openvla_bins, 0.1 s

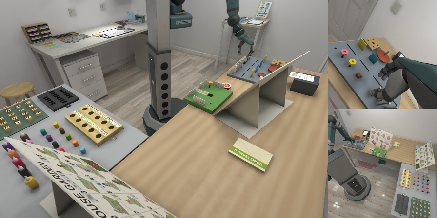R 554 -378 1193, 2 79 61, 87 29 -40, 36, tips 15 21 124, 24 72 126, 7 72 126. Base. Camera 1357, -2 -79 -62

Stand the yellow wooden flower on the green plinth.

140 123 141 128 122 123 95 128 128 128 128 128 128 128 128 128 128 128 128
